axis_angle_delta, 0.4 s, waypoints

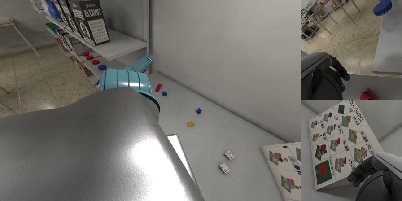R 469 -300 237, 0 0 -100, 96 29 0, 51, tips 15 14 124, 21 80 125, 4 79 125. L 115 758 56, 0 0 -100, 98 -17 0, 27, tips 16 -18 106, 16 -76 107, 6 -43 75. Base. Head 78 49. Camera 91 76 583, 14 65 -75, 98 -21 0

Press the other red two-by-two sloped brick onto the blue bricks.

right gripper: 5.1; thumb: 0.0 -0.1 0.0; index: 0.0 0.0 0.0; middle: 0.0 0.0 0.0
left position: 0.4 -0.2 -4.8; rotation: -0.23 0.08 -0.97 0.5; gripper: 2.8; thumb: 0.0 0.0 0.0; index: 0.0 0.0 0.0; middle: 0.0 0.0 0.0
base: 0.0 0.0 0.0
